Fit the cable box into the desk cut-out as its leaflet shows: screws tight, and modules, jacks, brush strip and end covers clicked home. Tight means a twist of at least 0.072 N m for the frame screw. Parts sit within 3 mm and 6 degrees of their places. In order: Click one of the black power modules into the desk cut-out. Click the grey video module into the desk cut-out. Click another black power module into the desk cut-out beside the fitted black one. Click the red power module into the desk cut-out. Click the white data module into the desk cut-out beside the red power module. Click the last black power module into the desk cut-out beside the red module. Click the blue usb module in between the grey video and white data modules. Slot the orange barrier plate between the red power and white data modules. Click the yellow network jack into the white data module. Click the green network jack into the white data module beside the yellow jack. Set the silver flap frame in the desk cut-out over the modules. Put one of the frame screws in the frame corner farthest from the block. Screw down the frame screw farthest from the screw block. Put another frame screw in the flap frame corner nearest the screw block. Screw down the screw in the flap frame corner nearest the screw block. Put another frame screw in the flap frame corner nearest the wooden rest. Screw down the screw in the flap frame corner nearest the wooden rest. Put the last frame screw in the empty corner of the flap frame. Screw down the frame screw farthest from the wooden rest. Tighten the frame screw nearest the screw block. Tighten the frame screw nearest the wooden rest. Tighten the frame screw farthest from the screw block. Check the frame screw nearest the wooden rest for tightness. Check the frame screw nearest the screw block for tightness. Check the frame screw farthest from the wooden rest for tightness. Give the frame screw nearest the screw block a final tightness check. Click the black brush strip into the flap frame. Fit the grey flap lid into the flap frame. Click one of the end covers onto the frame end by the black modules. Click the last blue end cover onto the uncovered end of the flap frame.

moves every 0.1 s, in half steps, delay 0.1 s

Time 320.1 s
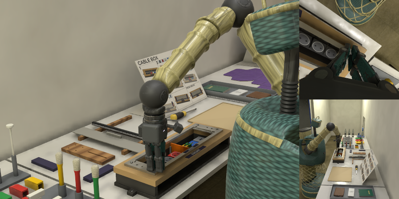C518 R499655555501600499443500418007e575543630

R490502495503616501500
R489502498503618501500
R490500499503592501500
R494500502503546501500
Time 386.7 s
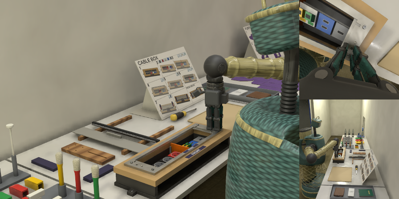C518 R557655640500600500536500593017e665620688

R498502494500438500500
R496500498500484500500
R498500504500538500500
R500500507500584500500
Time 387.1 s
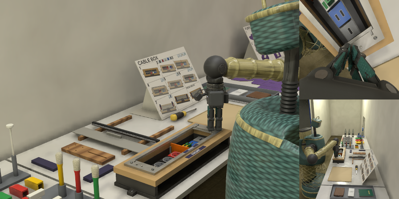C518 R557655639501600500512500599008e664621689

R501500509501606502500e514484491
R504500510503610501500e515488493
R505500508502606499500e515486493
R506500506502606499500e516482492
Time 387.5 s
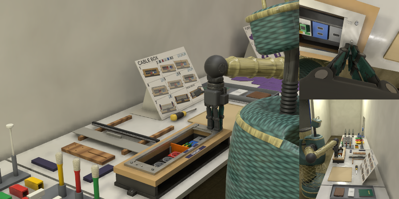C518 R558655641500600500573500568008e666619688

R508500505502604499500e516484492
R508500502502604499500
R507500500502604499500
R508500497502602499500e514480491
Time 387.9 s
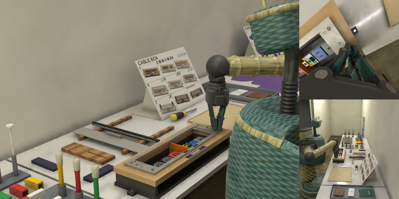C518 R560655642500600500599500486008e671614686

R508500497502602499500e512484493
R507500496500604500500e509486492
R506500494500604500500e509484492
R505500492502602499500e505480492
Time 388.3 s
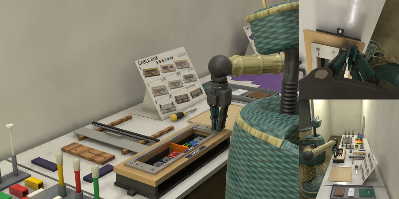C518 R562655641500600500561500421008e673610684

R502500492502602499500e503480493
R502500492500602500500
R499500491500604500500
R499500491500594500500e498480494
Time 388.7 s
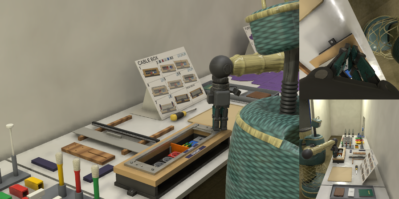C518 R562655639500600500487500401008e674605682

R498500494500578500500e497486495
R497500495500560500500
R498500497500542500500
R499500498500524500500
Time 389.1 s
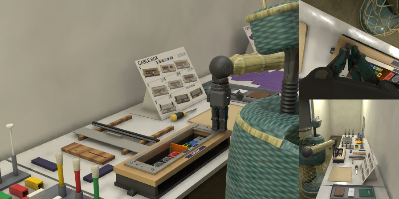C518 R562655638500600500446500416007e674603681

hold
hold
R496500498502542499500e494490499
R494500494502586499500
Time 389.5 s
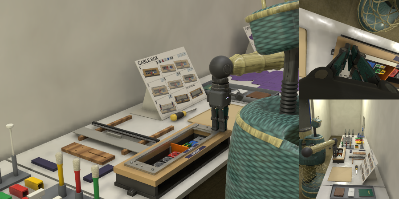C518 R561655637500600500431500428008e673601681

R492500495500600500500e493476493
R491500496500600500500e492480495
R490500499500600500500e491478494
R490500499502600499500e493474493
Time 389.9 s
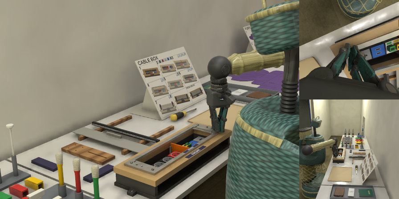C518 R560655637500600500400500495008e672596680

R491500501502600499500e492472491
R492500503500594500500e498474489
R494500502500558500500e498484494
R497500499500520500500
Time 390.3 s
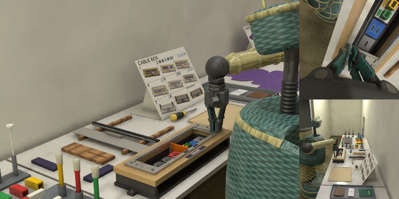C518 R558655637500600500415500553007e671591678

hold
hold
R500500500500498500510
R500498500500488500500
R503496498500452500500
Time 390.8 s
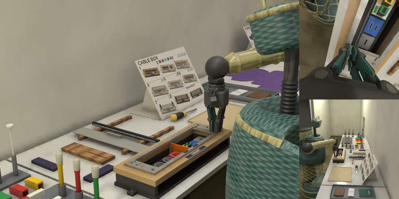C518 R558655637500600500416501555014e671591678

R505494497500414500500e506522510
R508494497498400501500
R509496499498400501500
R507498500498400501500e505528508
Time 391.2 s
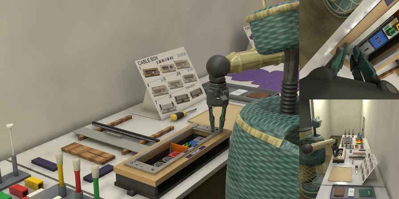C518 R559654637500600500400500504018e672594679

R507500503500400500500
R508500505500400500500
R508498505500400500500e505528508
R506500506498400501500e503532508
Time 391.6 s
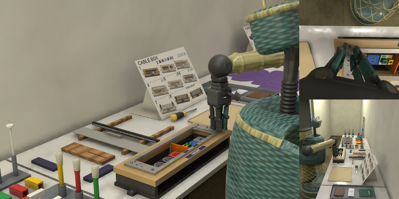C518 R561653637500600500432500427018e673601681

R503502508498400501500e504528507
R501500509500400500500e500522507
R498500508500400500500e497520507
R498500508500400500500
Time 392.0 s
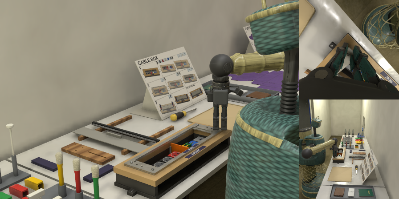C518 R562654639500600500492500400018e674606682

R498500508500400500500e495522508
R494498506500400500500
R492500505499400498500
R493500504499400498500e488520510
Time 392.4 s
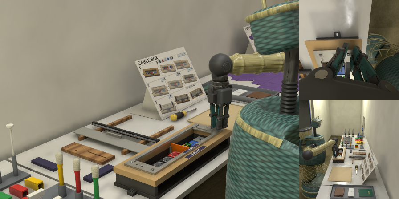C518 R561653641500600500571500429018e672610684

R492500503498400501500e489524509
R491502501498398501500e486520509
R491502501500396500500e485520510
R490502499500396500500
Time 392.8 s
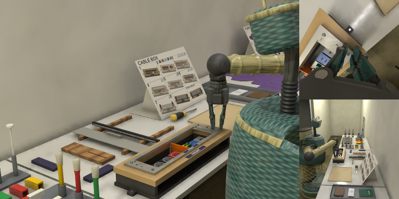C518 R560654642500600500599500489018e670614686

R491504496498396501500
R491504494498396501500e484520508
R493504493500396500500e482522509
R493504493500396500500e482520509
